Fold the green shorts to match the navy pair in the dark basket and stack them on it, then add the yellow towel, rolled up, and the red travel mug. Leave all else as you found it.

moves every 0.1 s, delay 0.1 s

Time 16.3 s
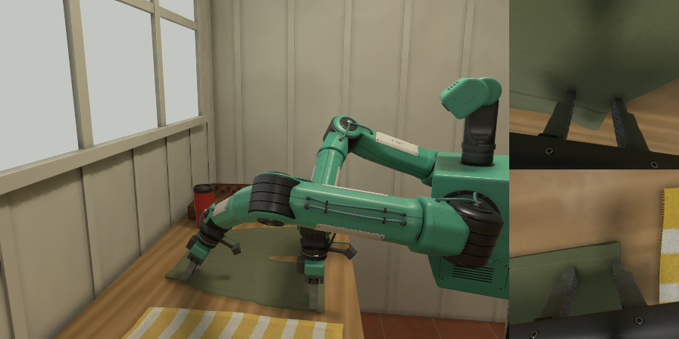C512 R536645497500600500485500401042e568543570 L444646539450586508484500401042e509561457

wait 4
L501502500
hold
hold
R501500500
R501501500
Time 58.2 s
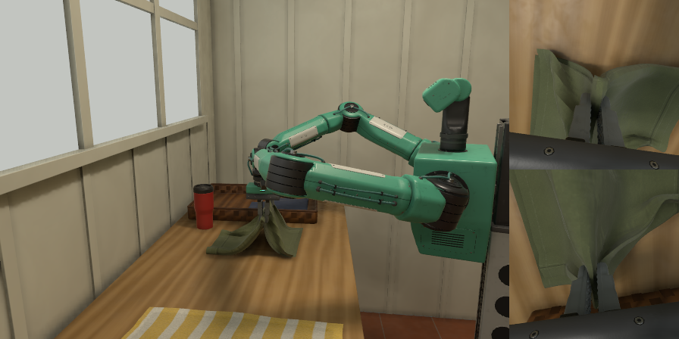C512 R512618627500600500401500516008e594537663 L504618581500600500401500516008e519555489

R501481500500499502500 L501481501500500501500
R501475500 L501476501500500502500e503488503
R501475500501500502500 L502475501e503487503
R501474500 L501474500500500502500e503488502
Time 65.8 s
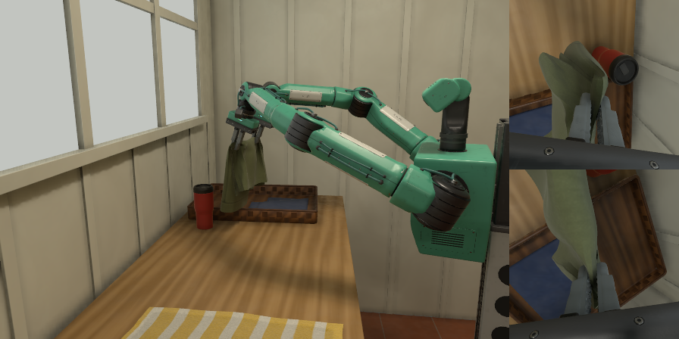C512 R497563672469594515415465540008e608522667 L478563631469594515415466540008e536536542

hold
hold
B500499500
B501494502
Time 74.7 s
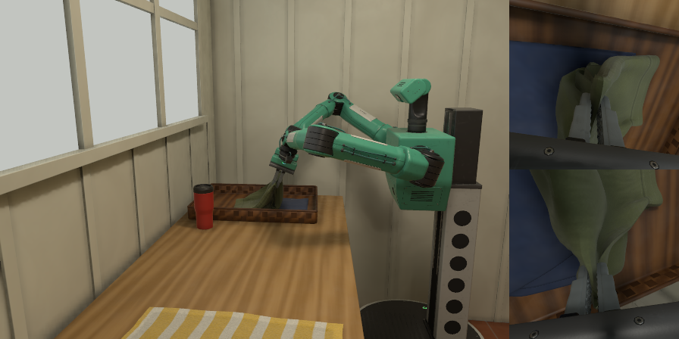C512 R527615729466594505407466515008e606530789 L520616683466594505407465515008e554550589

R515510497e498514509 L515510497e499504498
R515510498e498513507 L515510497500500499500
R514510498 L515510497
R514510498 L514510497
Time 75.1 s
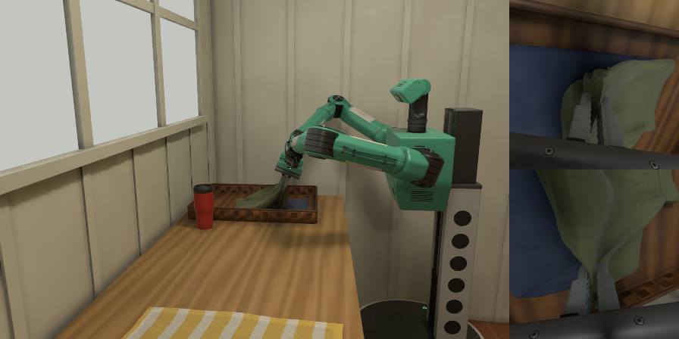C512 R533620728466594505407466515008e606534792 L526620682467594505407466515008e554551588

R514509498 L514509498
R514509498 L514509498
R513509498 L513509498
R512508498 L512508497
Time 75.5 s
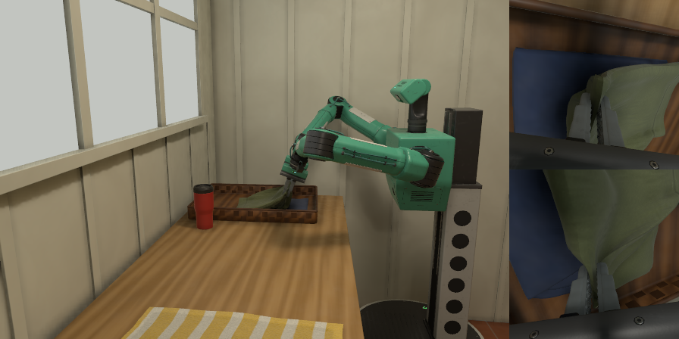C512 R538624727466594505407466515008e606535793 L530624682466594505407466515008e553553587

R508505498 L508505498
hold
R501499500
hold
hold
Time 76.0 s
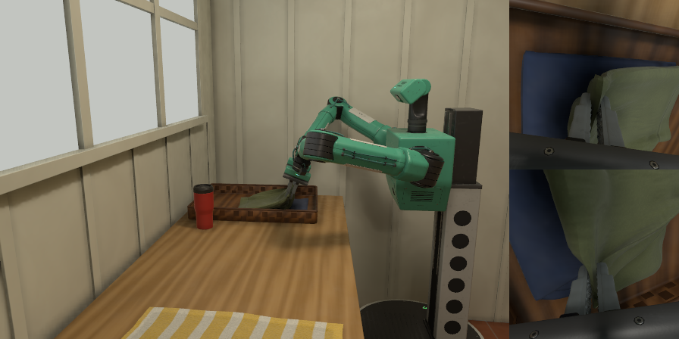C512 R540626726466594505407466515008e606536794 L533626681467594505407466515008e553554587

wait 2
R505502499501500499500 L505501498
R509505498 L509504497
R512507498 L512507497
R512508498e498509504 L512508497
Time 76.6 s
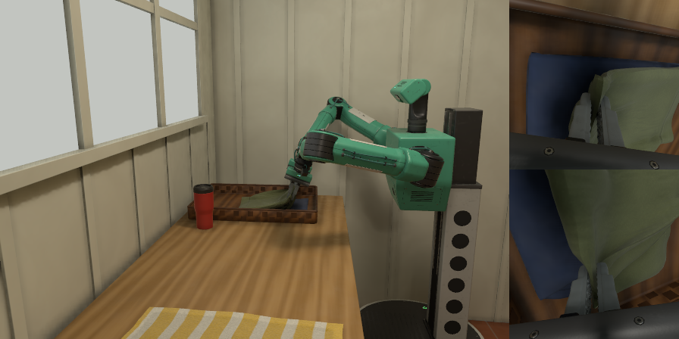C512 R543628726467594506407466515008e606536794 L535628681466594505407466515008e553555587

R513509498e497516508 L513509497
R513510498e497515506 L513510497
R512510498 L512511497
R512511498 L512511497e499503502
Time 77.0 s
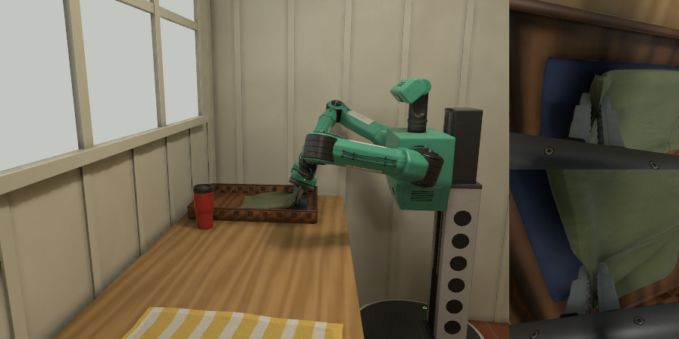C512 R547633725467594506407466515008e606541796 L540633680466594506407466515008e552556587

R511511498 L511510497
R510511499 L510510498
R509510499 L509511498
R508509499 L508509498
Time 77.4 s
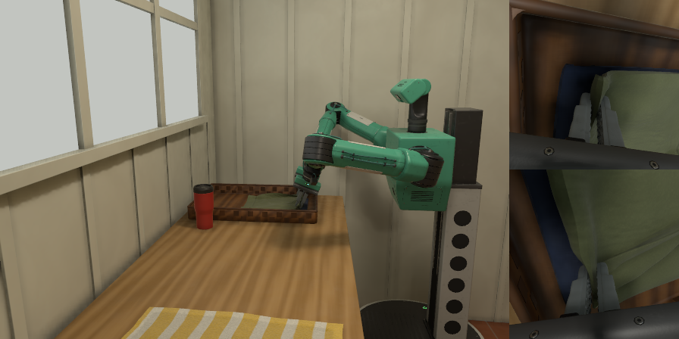C512 R551637724467594506407466515008e605543797 L544637679466594506407466515008e552558587

L505505499
L503502499500500500500
R502500500 L502500499
hold
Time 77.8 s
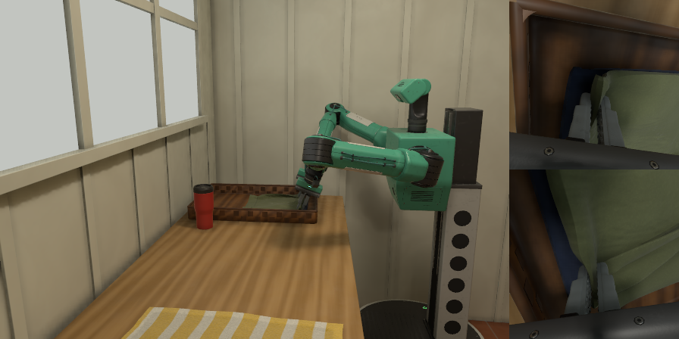C512 R552639724466594506407466515008e604544797 L545639679466594506407465515008e552559588

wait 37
R501499499500500500500 L501499499500500500500
hold
R501499500
hold
R501500500500500500522 L501500500500500500522
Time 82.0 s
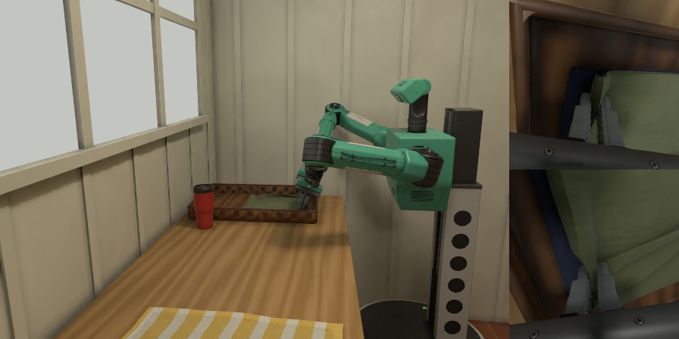C512 R552638724466594506407466515008e605544797 L545638679465594506408465515008e552558588

hold
hold
hold
hold
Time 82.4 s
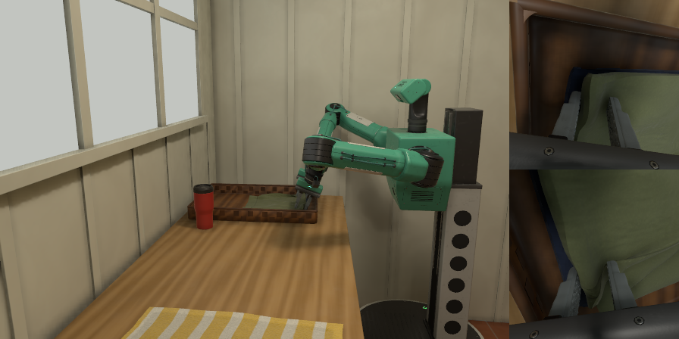C512 R552639724466594505407466515030e605544797 L545639679465594506408465515030e552559588

hold
L501499499
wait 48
R503495499 L503495499
R506490499 L506490499500500499500
R507485499 L507485499
R508482499 L507483498
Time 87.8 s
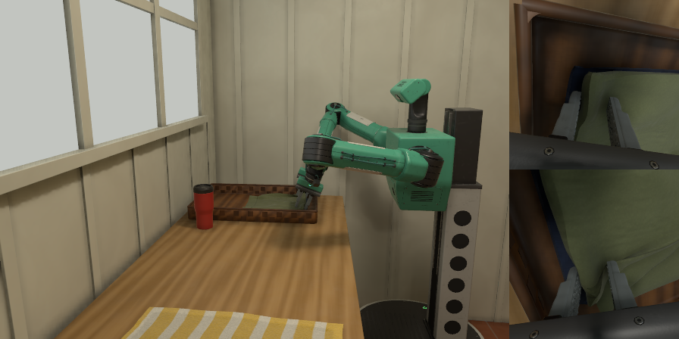C512 R553637724466594506407466515030e606543797 L546637679466594506407465515030e552558587

R508480498 L507481498
R508480498 L508480498
R508479498500500499500e507488499 L508479498499500499500
R507478497500500498500 L507478498
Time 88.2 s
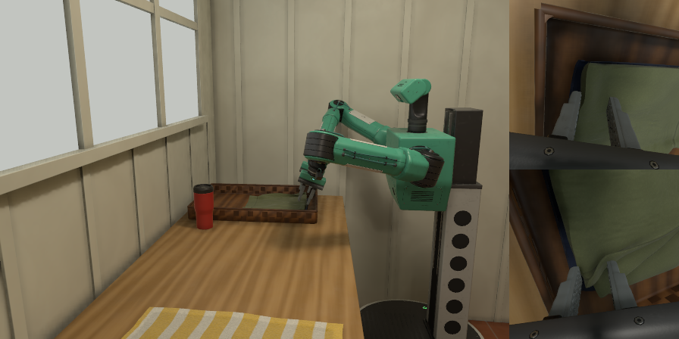C512 R557628724466594505407466515030e610538799 L549628678466594506407466515030e554552586

R507477495500500497500 L507478497499500497500
R507477493500500495500 L507477494499500495500
R507476489499500494500 L506476491500500494500
R507476487499500493500 L507476489500500494500e507491486
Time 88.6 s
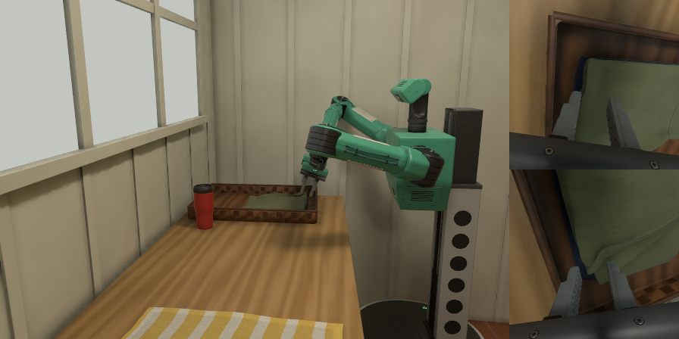C512 R559619722471596505405471515030e612533797 L552619677472596504405471516030e556548582

R506475485499500493500 L506476487499500494500e508489486
R506475484499500493500 L506475487499500493500
R505476484499500494500e496488487 L505475487499500493500
R503476485499500494500 L504476487499500494500
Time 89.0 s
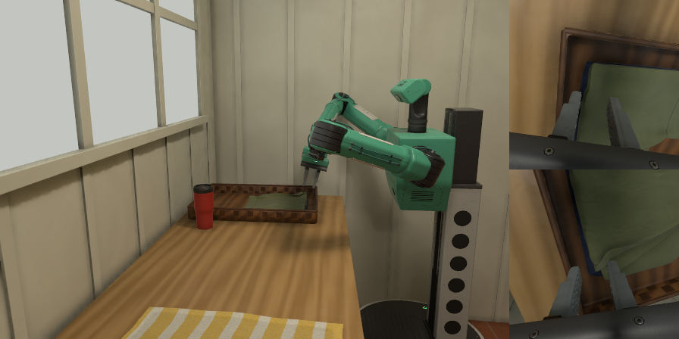C512 R561608715481598503403481516030e611529793 L554608671481598503403481516030e559544576

R502476487500500494500 L502475489499500494500
R502476488499500495500 L502475490499500495500
R502477489499500495500 L502477491499500495500
R502477490499500495500 L501477492499500495500
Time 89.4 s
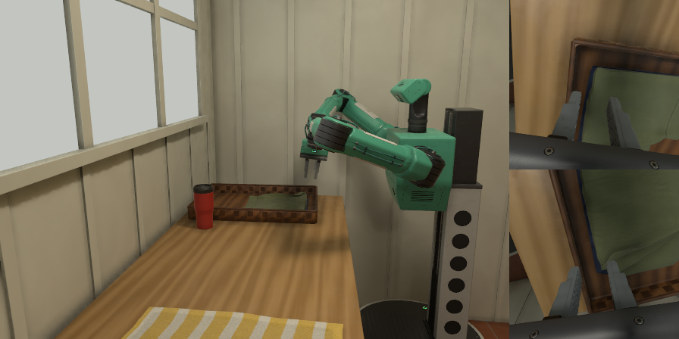C512 R562600710488599502402488516030e610526790 L554599667488599502402488516030e561542573

R501478490500500496500 L501478493499500496500
R501479491500500496500 L501479493499500496500e505492497
R501480492499500496500 L502481493499500496500
R501482493499500497500e499493492 L501481494499499497500
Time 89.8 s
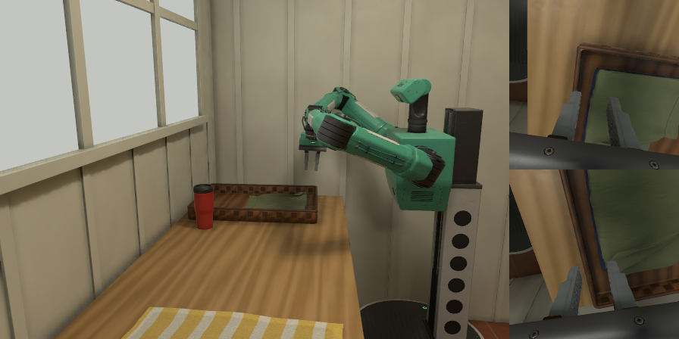C512 R562591706495600502401495516030e609523786 L555590664495600501402495517030e563540571

R501484493500500497500 L501483495500500497500
R501485494500500497500 L501485495500500497500
R501490496 L501490497
hold
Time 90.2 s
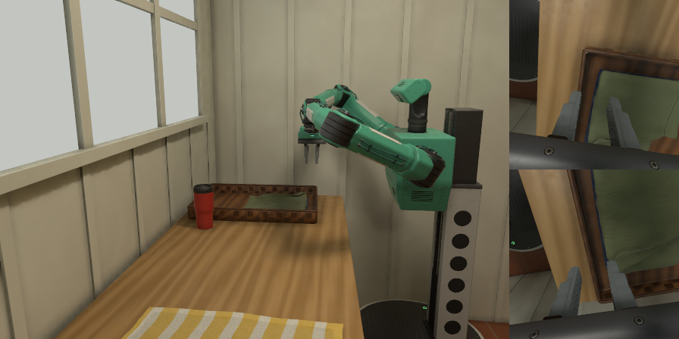C512 R562584704500600501401500516030e609520783 L555583661500600500401500516030e564538569

hold
hold
R501499500
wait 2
B500504500
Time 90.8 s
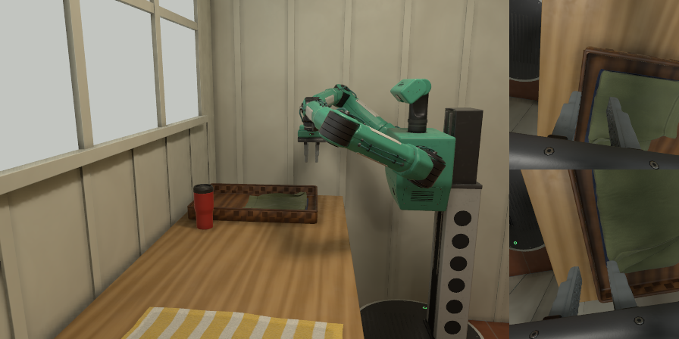C512 R561583703500600500401500516030e609520783 L554582661500600500401500516030e564537569

B500509500
B500514500
L500499497500500500500 B500519500
L501499498 B500525500
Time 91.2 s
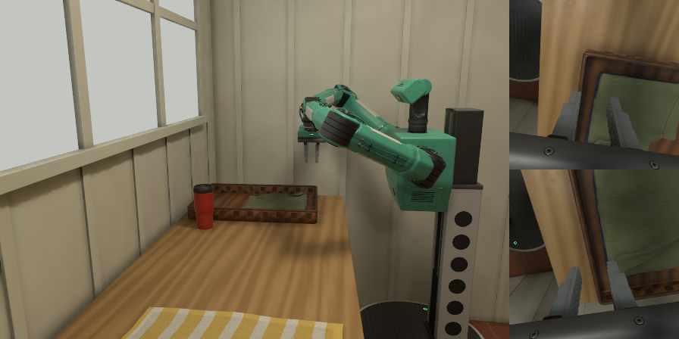C512 R561583699500600500401500516030e608520778 L554582658500600500401500516030e564537564

B499530500
B499534500
B500539500
B500543500
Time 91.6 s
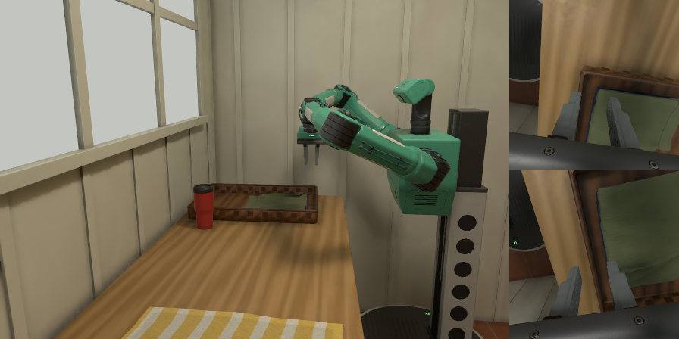C512 R559583686500600500401500516030e606520763 L552582644500600500401500516030e561537550

B499547500
B499551500
B500556500
B500560500
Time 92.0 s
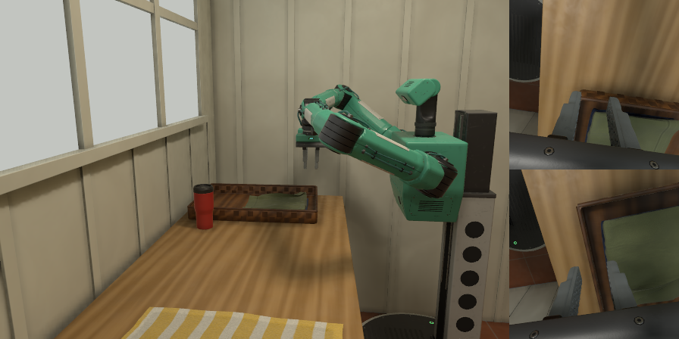C512 R556583669500600500401500516030e603520748 L549582627500600500401500516030e559537535

B499563500
B499565500
B499567500
B499570500
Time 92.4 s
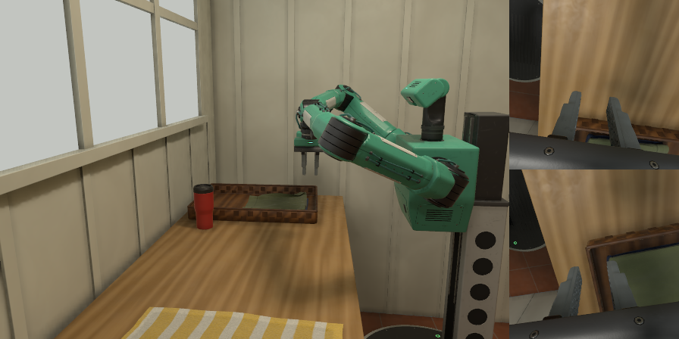C512 R552583639500600500401500516030e598520715 L545582597500600500401500516030e554537502

B499573500
B499573500
B499575501
B499576501
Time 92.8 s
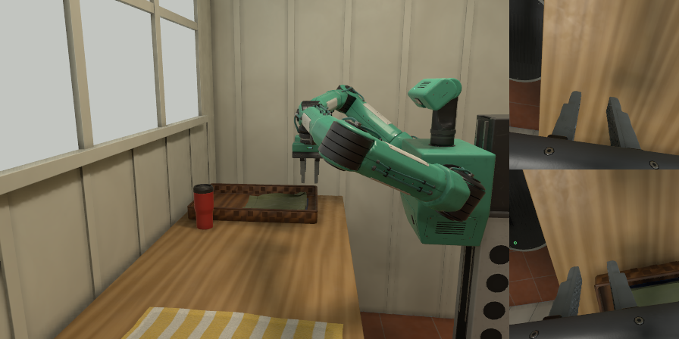C512 R547583609500600500401500516030e593520684 L540582567500600500401500516030e549537470

B499577500
B499577500
B499577500
B499576500
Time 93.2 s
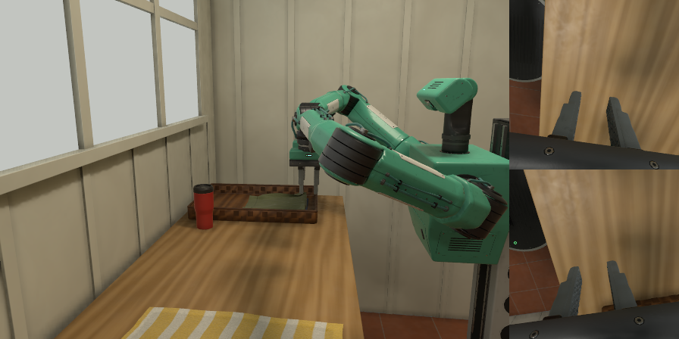C512 R543583580500600500401500516030e590520660 L536582538500600500401500516030e546537446

B499576500
B500574500
B500573500
B499570500
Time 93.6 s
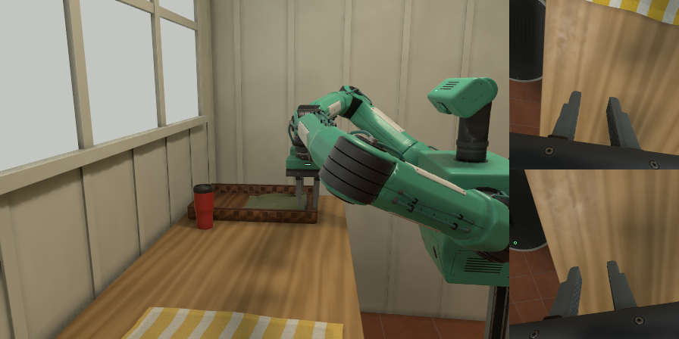C512 R538583548500600500401500516030e585520628 L531582507500600500401500516030e541537414

B499568500
B499565500
B499562500
B499559500
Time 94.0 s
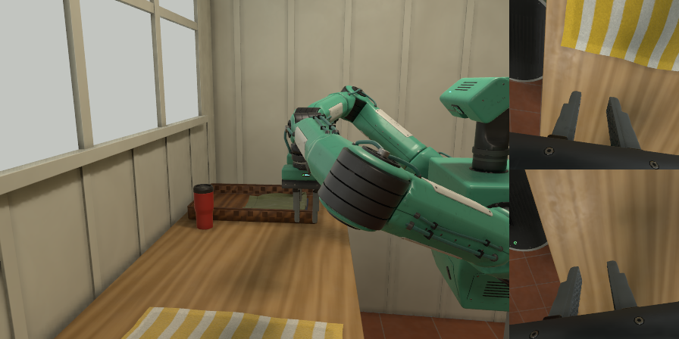C512 R533583516500600501401500516030e579520593 L526582474500600500401500516030e535537379

B500556500
B500552500
B499548500
B499544500
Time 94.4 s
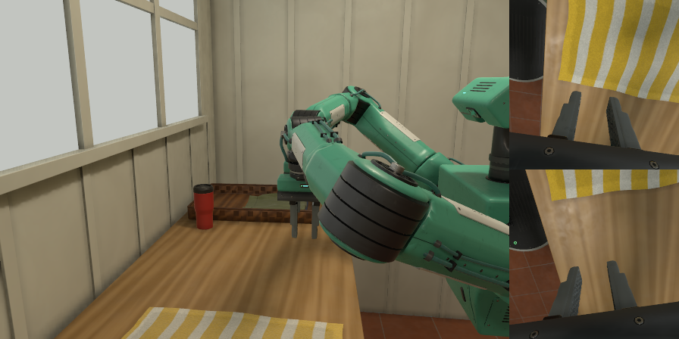C512 R529583493500600501401500516030e576520571 L522582451500600500401500516030e532537357

B499539500
B500534500
B500530500
B500525500
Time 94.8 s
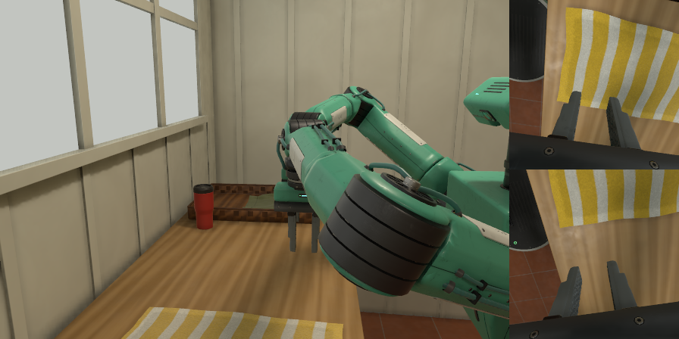C512 R527583477500600501401500516030e574520556 L520582435500600500401500516030e530537342

B500520500
B500514500
B500509500
hold
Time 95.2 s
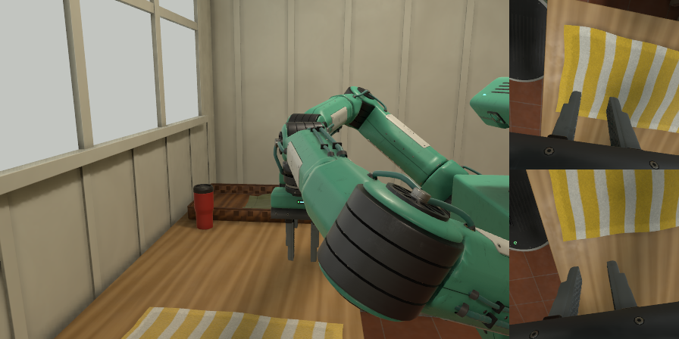C512 R525583469500600501401500516030e573520549 L519582428500600500401500516030e529537336

hold
hold
R503509500500500500528 L503509500500500500528
R504519498 L504519498
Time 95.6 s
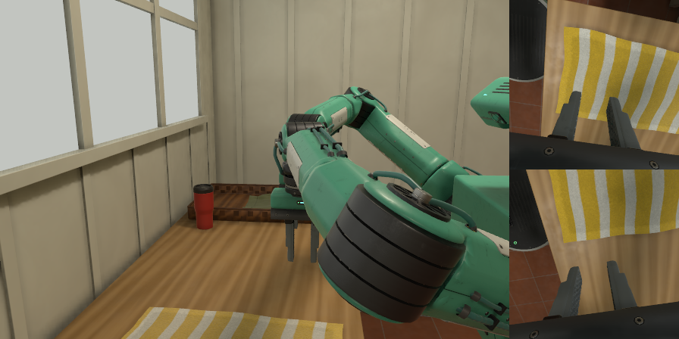C512 R525583470500600500401500516030e572520549 L519582428500600500401500516030e529537336

R505525497 L504526497
R505527497 L505528498
R506531498e492509500 L506530498e496512497
R506534498e491510499 L506533497e496513497
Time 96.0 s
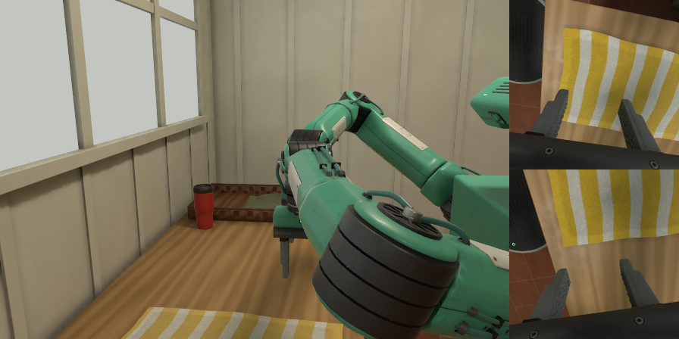C512 R527594468500600501401500516058e569524550 L520594427501600500401501516058e527543334

R507535497e489512498 L506535497e495516497
R507537496e488514498 L506537497e494519497
R507538497e488514497 L506538497e494518498
R507539497e486515495 L507539497
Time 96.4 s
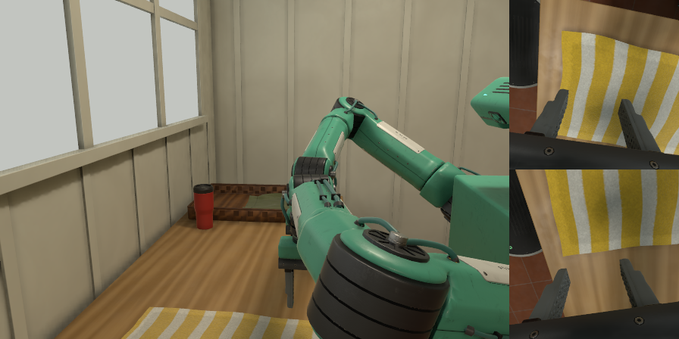C512 R530610467500600501401500516058e564529549 L522610425500600500401500516058e525550333

R507538497e486515496 L507538497
R507537497e486516495 L507537497
R506536497e487516495 L506536497
R506534497499500501500e488515494 L506534497
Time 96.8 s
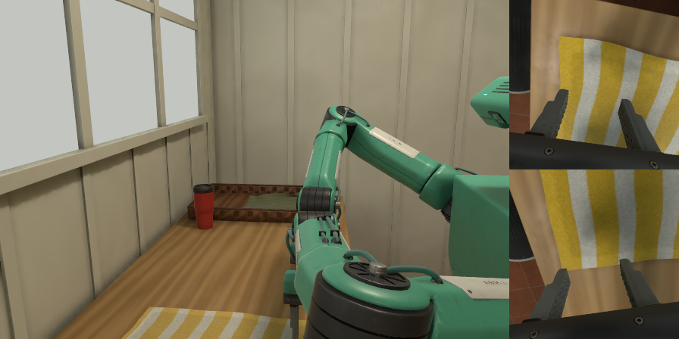C512 R532627466500600501401500516058e559536546 L525626424500600500401500516058e523558332

R506531497 L506531498
R506529498 L505529498
R505526498 L504526498
R504522498 L504521498
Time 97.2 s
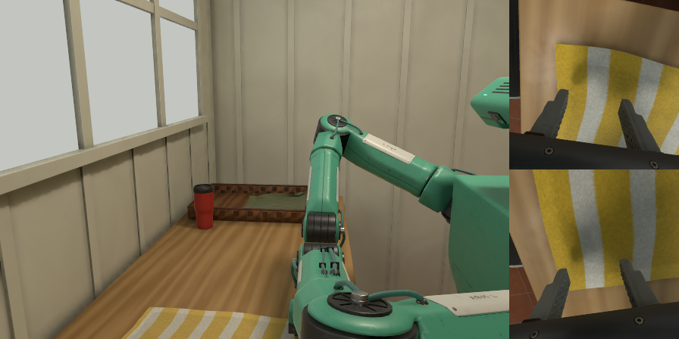C512 R535640465500600500401500516058e554541544 L526640423500600500401500516058e521565333

R503513499 L503512499
L502504500
hold
hold
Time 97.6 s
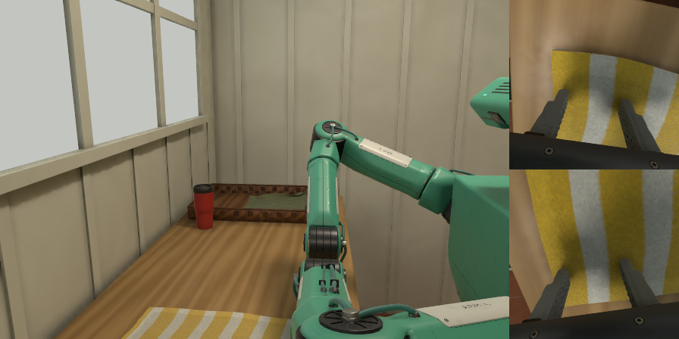C512 R535645464500600500401500516058e553543543 L527645423500600500401500516058e521567333

hold
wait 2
R500500500 L500499500
hold
hold
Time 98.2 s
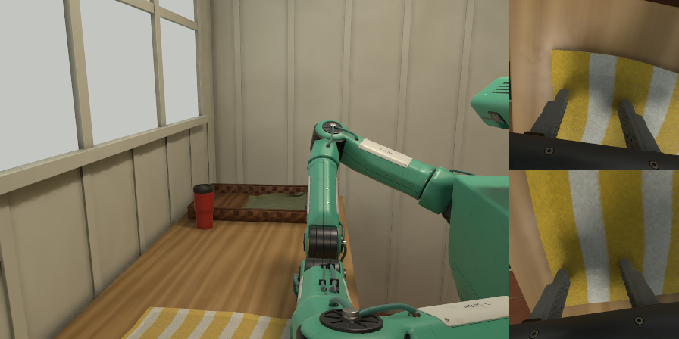C512 R535645464500600500401500516058e553543543 L527645423500600500401500516058e521567333

R501499500
hold
L501500500
R501501500 L501501500
R501502500 L501502500
R501502500 L501502500
R501502500 L501502500
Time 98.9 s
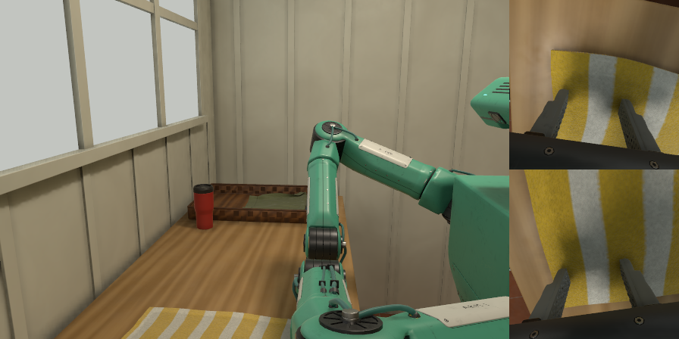C512 R535646464500600500401500516058e552544543 L527645423500600500401500516058e521567333

R501502500 L501502500
R501502500 L501502500
R500502501 L501502500
R500502501 L501502500
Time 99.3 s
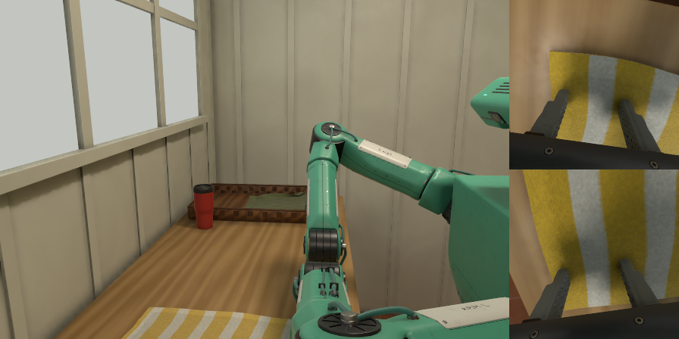C512 R535647464500600500401500516058e552545543 L527646423500600500401500516058e521568333

R501502500 L501502500
R501502500
L501502500
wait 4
R500502501500500500490 L501502500500500500490
R500502501500500500490 L501502500500500500490
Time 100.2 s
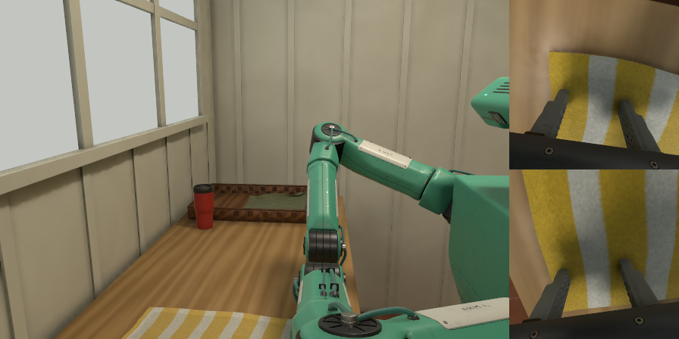C512 R535647464500600500401500516052e552545543 L527647423500600500401500516049e521568333

R501502500500500500490 L501502500500500500490
R501502500500500500490 L501502500500500500490
R501502500500500500490 L501502500500500500490
R501502501500500500490 L501502500500500500490
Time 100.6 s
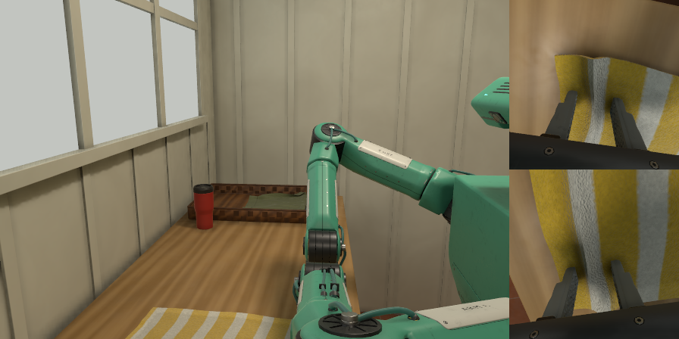C512 R535647464500600499401500516036e552545543 L527647423500600500401500516038e521568333

R501501501500500500490 L501502500500500500490
R501502501500500500490 L501502500500500500490
R501502501501500500490 L501502500500500500490
R501502500501500500490 L501502500500500500490
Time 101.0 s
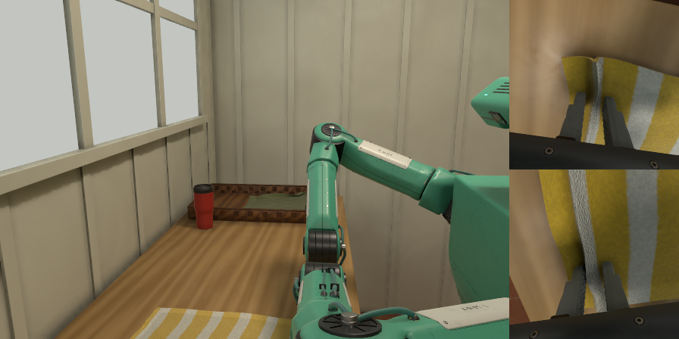C512 R535647464500600499401500516017e552545543 L527647423500600500401500516019e521568333

R501502500500500500492 L501502500500500500490
R501502501500500500494 L500502500500500500494
R501502501500500500495 L500502500500500500495
hold
